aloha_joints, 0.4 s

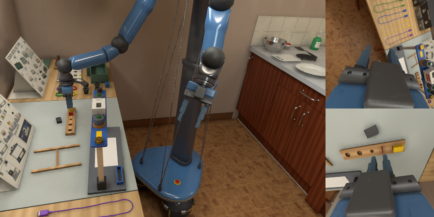R joints 7 29 55 0 -84 22, 594 -281 91, 0 0 -100, -48 -88 0, 20. L joints 33 18 116 11 -100 4, 541 465 363, 56 14 -81, 47 -87 18, 51. Torso joints 820. Base. Camera 1109 849 813, -64 -57 -52, -70 71 8
[0.580, 0.312, 2.030, 0.200, -1.748, 0.063, 0.55, 0.128, 0.504, 0.963, 0.001, -1.471, 0.377, 0.21, 0.820, 0.000, 0.000, 0.000]

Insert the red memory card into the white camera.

[0.580, 0.312, 2.031, 0.200, -1.748, 0.063, 0.55, 0.146, 0.512, 0.888, 0.001, -1.405, 0.402, 0.21, 0.820, 0.000, 0.000, -0.001]
